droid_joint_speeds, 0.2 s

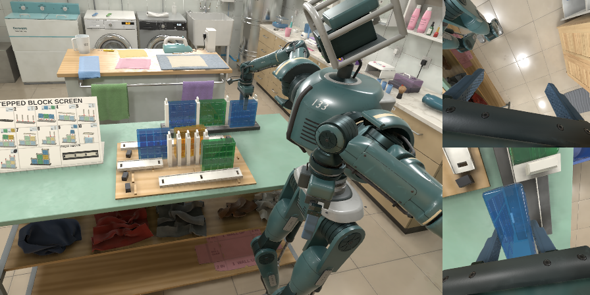R joints 75 121 -111 73 -71 60 -56, 51 -732 155, 0 0 -100, 3 -100 0, 50. L joints 123 89 -95 144 -65 106 -156, 238 301 374, 0 -1 -100, 57 82 0, 110. Torso joints 483. Base. Camera 588 738 855, -24 -81 -53, -97 24 7

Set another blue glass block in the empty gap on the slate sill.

[0.02, -0.03, -0.01, -0.07, 0.02, 0.02, -0.04, 0.64, 0.00, 0.00, 0.00, 0.00, 0.00, 0.00, 0.00, 0.00, 0.000, 0.000, 0.000, 0.00]
